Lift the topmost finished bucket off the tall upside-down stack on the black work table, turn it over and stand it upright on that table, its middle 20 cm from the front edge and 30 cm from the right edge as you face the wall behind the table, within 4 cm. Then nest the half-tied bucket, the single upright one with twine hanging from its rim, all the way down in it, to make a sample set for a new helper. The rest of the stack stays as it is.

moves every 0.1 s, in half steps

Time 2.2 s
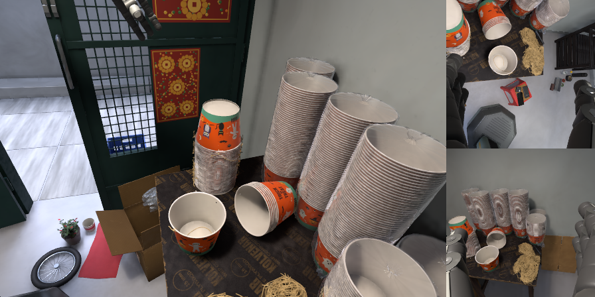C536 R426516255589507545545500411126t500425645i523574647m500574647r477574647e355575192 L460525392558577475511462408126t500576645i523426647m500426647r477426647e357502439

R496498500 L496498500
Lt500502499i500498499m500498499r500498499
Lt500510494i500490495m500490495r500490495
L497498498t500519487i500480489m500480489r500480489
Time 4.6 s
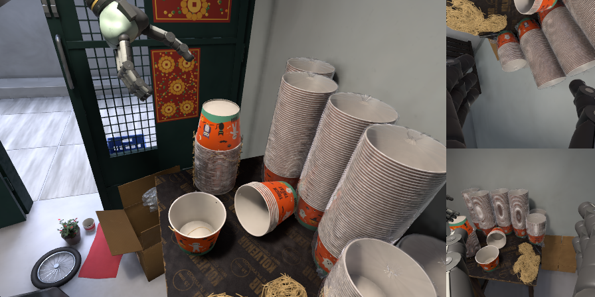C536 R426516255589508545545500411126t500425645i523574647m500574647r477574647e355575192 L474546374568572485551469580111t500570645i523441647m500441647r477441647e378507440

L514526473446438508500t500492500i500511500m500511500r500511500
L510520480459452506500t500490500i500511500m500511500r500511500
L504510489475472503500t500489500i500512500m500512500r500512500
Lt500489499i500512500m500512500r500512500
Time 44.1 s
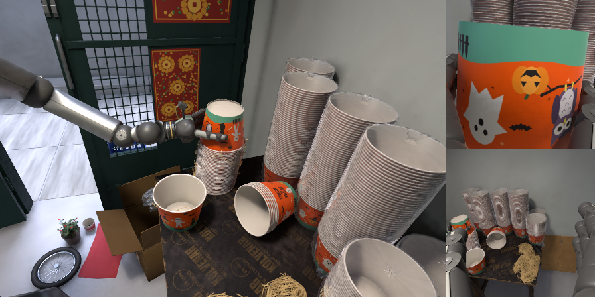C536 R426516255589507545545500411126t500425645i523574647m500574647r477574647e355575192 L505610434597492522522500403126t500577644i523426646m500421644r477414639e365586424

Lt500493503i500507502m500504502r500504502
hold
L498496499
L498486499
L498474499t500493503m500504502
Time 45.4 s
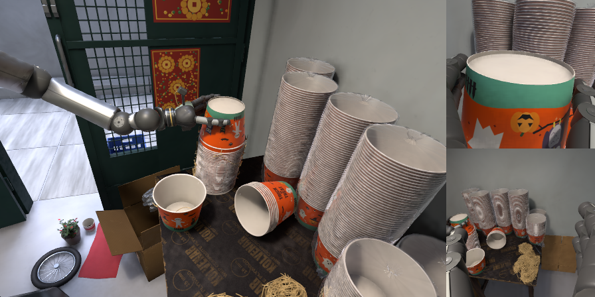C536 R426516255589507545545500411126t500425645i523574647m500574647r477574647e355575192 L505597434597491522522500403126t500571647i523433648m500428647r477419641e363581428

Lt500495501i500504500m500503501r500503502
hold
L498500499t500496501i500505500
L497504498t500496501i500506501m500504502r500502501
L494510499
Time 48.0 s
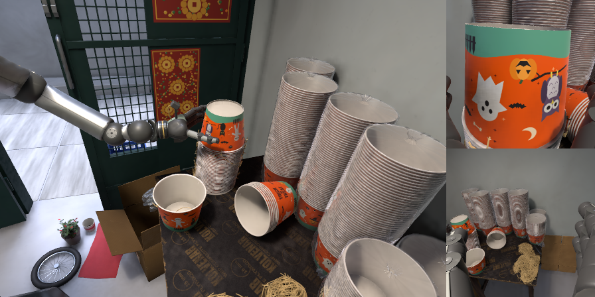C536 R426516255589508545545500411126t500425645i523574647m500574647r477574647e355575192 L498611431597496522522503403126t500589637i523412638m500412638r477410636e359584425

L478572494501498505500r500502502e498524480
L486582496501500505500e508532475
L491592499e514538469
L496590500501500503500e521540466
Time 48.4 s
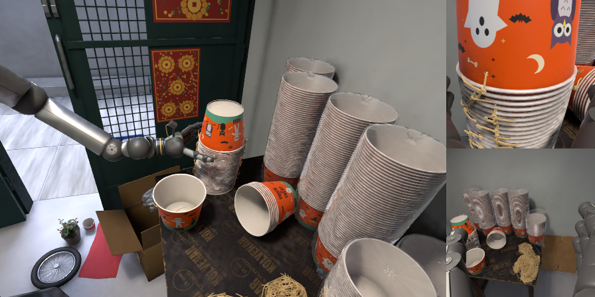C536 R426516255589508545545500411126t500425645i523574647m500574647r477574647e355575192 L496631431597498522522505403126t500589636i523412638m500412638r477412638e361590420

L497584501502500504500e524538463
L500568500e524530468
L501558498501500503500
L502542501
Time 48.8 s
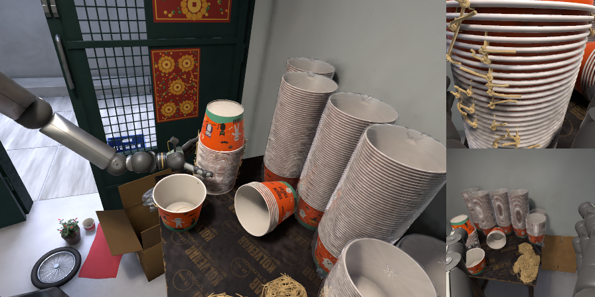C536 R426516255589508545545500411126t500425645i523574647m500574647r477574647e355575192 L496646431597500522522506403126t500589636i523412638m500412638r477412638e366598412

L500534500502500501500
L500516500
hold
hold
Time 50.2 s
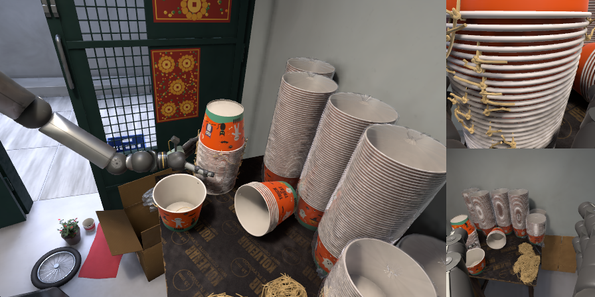C536 R426516255589507545545500411126t500425645i523574647m500574647r477574647e355575192 L497643430597501523523508403126t500589636i523412638m500412638r477412638e365597413

L503466502e500484519
L503466502e500484519
L501468503e498486515
L502468501501500498500e499486513
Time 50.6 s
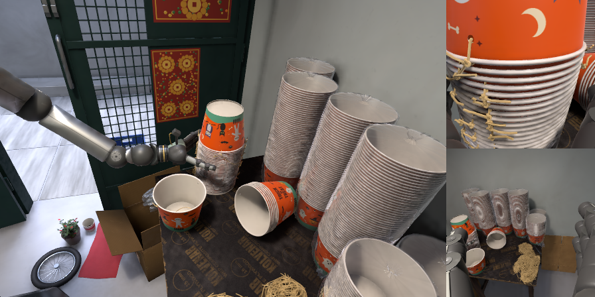C536 R426516255589508545545500411126t500425645i523574647m500574647r477574647e355575192 L498635431597501523523508403126t500589636i523412638m500412638r477412638e364593417

L500474500503500499500
L500484500
hold
hold
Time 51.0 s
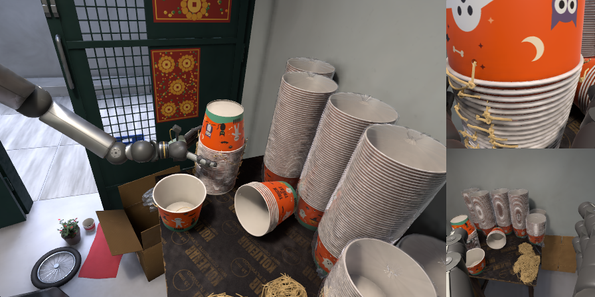C536 R426516255589507545545500411126t500425645i523574647m500574647r477574647e355575192 L498632431597500523523509403126t500589636i523412638m500412638r477412638e364592419

L497490501497500498500
L499484502494500499500
L500482500
L499482497498500499500
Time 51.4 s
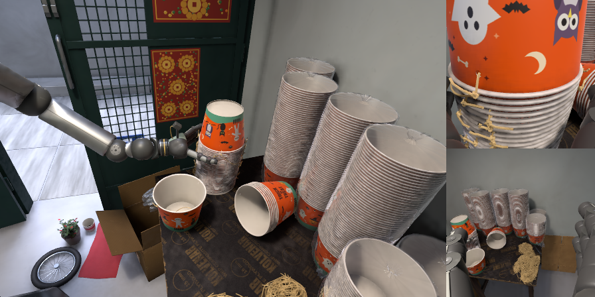C536 R426516255589507545545500411126t500425645i523574647m500574647r477574647e355575192 L499629431597500523523506403126t500589636i523412638m500412638r477412638e363591419

L498482499
L497484501
L498486499
L497490498504500500500
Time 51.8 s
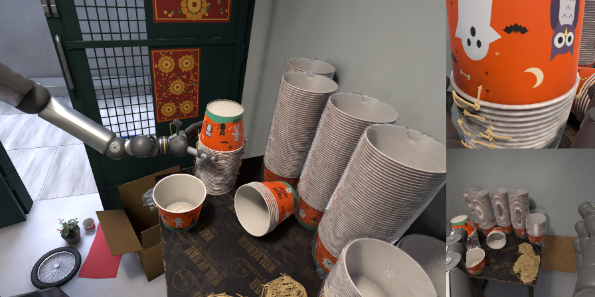C536 R426516255589507545545500411126t500425645i523574647m500574647r477574647e355575192 L499626431597500523523506403126t500589636i523412638m500412638r477412638e363590420

L498494499511500502500
L499500497517500503500
L501504498520500505500
L500506500522500506500
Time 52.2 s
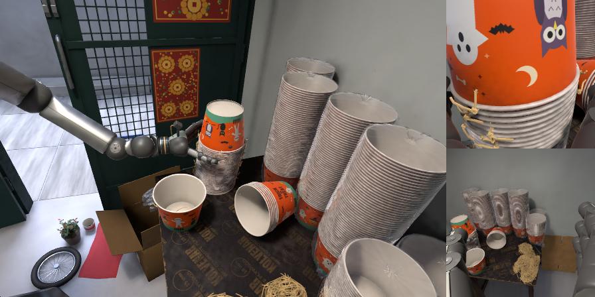C536 R426516255589508545545500411126t500425645i523574647m500574647r477574647e355575192 L499627431597500523523519405126t500589636i523412638m500412638r477412638e364589421

L498502499517500503500
L498496499511500502500
hold
hold
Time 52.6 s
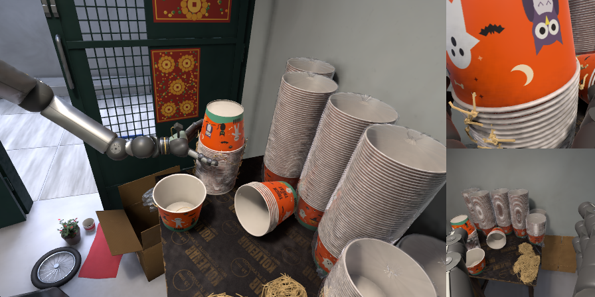C536 R426516255589507545545500411126t500425645i523574647m500574647r477574647e355575192 L499627431597500523522526406126t500589636i523412638m500412638r477412638e365589422

hold
L474488496506500501500
L450478493514500504500e464470521
L430468493531500507500e455454532
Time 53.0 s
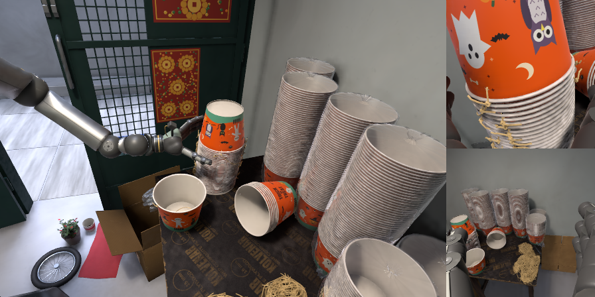C536 R426516255589507545545500411126t500425645i523574647m500574647r477574647e355575192 L493624430597500523522534409126t500589636i523412638m500412638r477412638e360585424

L425462490549502511500
L442462491564500513500
L466464494576500513500
L478468494581500516500e508460526
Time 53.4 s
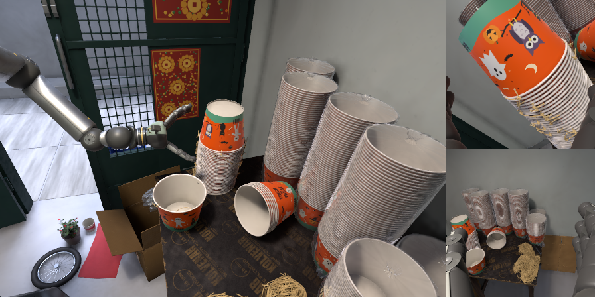C536 R426516255589507545545500411126t500425645i523574647m500574647r477574647e355575192 L482617429597499522515577438126t500589636i523412638m500412638r477412638e354575431

L478470494580498515500e511460525
L479470497580498515500e511464521
L481470496581498516500e512464519
L489476498580496518500e519470516
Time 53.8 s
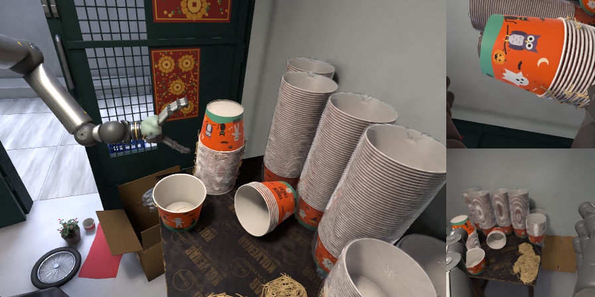C536 R426516255589507545545500411126t500425645i523574647m500574647r477574647e355575192 L478611428597497522504600494126t500589636i523412638m500412638r477412638e357566436

L498482499579496517500e525478513
L508488502580498518500e531482511
L514492504580498518500e534486509
L516492505580496518500e535488507
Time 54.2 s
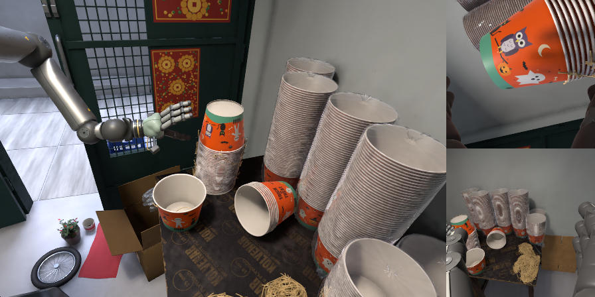C536 R426516255589508545545500411126t500425645i523574647m500574647r477574647e355575192 L480609428597497522493589545126t500589636i523412638m500412638r477412638e363561438

L517492503581496516500e516502500
L515492502580496518500e512502500
L514492504578496519500
L516494505578496519500e516500500
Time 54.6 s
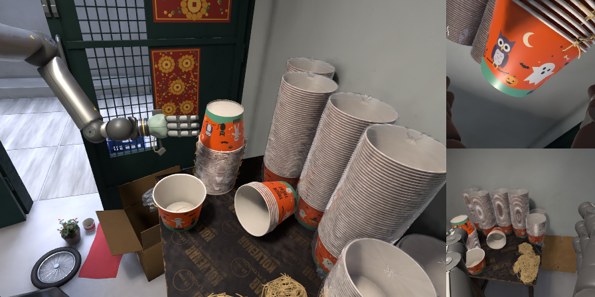C536 R426516255589507545545500411126t500425645i523574647m500574647r477574647e355575192 L485607429597496522481537591126t500589636i523412638m500412638r477412638e368560439

L514494504571496514500e508506498
L508494502554498511500e512500500
L506494501537498508500
L502496501519498504500
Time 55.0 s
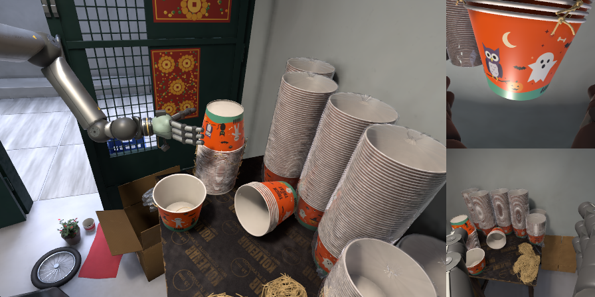C536 R426516255589508545545500411126t500425645i523574647m500574647r477574647e355575192 L487607430597495523477502597126t500589636i523412638m500412638r477412638e370560439

L498498499
hold
L497498498500500500500
hold
L500498500t500497502i500503502m500502502r500503502
L514496504i500502501m500501501
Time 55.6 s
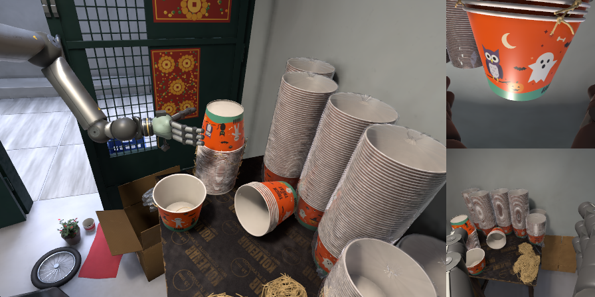C536 R426516255589507545545500411126t500425645i523574647m500574647r477574647e355575192 L487607430597495523477500597126t500589636i523412638m500412638r477412638e370560439

L529496506t500494503i500503502m500503502r500504502
L537496508t500498502i500503502m500503502
L540498510t500497502i500502501m500504502r500502501
L543496510t500501500m500502501
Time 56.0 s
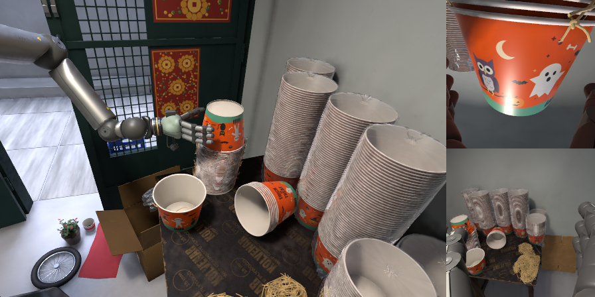C536 R426516255589508545545500411126t500425645i523574647m500574647r477574647e355575192 L496607432597495523477500597126t500586639i523415640m500415640r477416640e375562438

L541496509
L534496509t500501499e529498499
L525496506r500499500e522496499
L512496503
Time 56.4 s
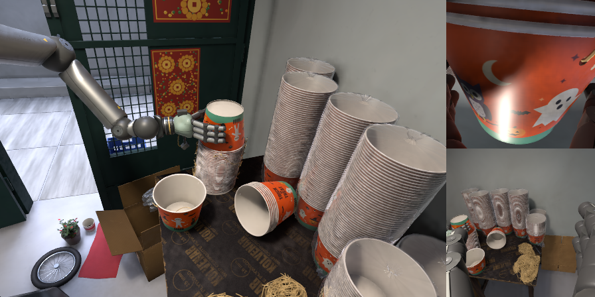C536 R426516255589508545545500411126t500425645i523574647m500574647r477574647e355575192 L504606434597495523477500597126t500586639i523416640m500416641r477416641e381562437

hold
hold
Lt500499501m500501501r500503502
Lt500495503i500503503m500505503r500507504
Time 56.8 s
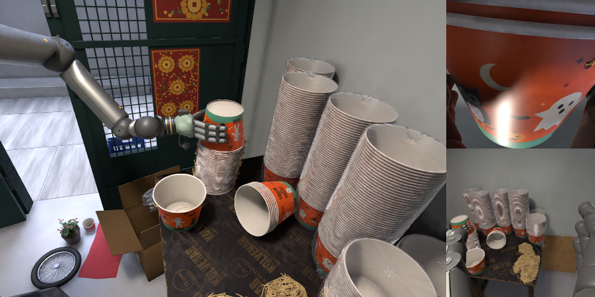C536 R426516255589507545545500411126t500425645i523574647m500574647r477574647e355575192 L504606434597495523477500597126t500586639i523416640m500416641r477416641e381562437

Lt500492505i500507505m500508505r500510506
Lt500489506i500510506m500511505r500511505
L498496499t500489505i500512505m500512504r500512503
Lt500490503i500512503m500511502r500512501
